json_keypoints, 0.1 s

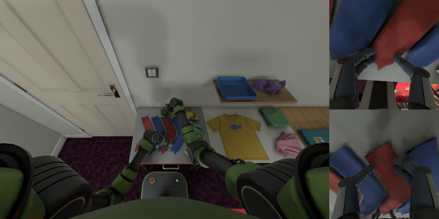R 581 -13 822, 0 0 -100, 1 -100 0, 40, tips 0 -29 145, 12 28 146, -12 28 146. L 344 5 819, 0 0 -100, 1 -100 0, 40, tips 0 29 146, 12 -28 147, -12 -28 147. Base. Head 0 55. Camera 105 0 1657, 57 0 -82, 0 -100 0
{"right": {"points": [581.8, -12.4, 942.0, 581.2, 17.4, 822.0, 581.6, -42.4, 822.0], "thumb": [0.0, -29.1, 145.4], "index": [11.5, 27.8, 146.3], "middle": [-11.5, 27.8, 146.3]}, "left": {"points": [344.6, 5.7, 939.0, 344.5, -24.6, 819.1, 344.0, 35.0, 818.9], "thumb": [0.0, 29.1, 145.5], "index": [11.5, -27.6, 146.6], "middle": [-11.5, -27.6, 146.6]}, "base": [0.0, 0.0, 0.000], "head": [-0.001, 0.959]}

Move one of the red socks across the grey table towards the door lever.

{"right": {"points": [581.7, -12.3, 938.9, 581.1, 17.7, 818.9, 581.6, -42.5, 818.9], "thumb": [0.0, -29.4, 145.5], "index": [11.5, 27.2, 146.0], "middle": [-11.5, 27.2, 146.0]}, "left": {"points": [344.5, 5.7, 937.2, 344.4, -24.5, 817.3, 343.9, 35.2, 817.1], "thumb": [0.0, 29.2, 144.9], "index": [11.5, -27.4, 146.3], "middle": [-11.5, -27.4, 146.3]}, "base": [0.0, -0.2, 0.000]}
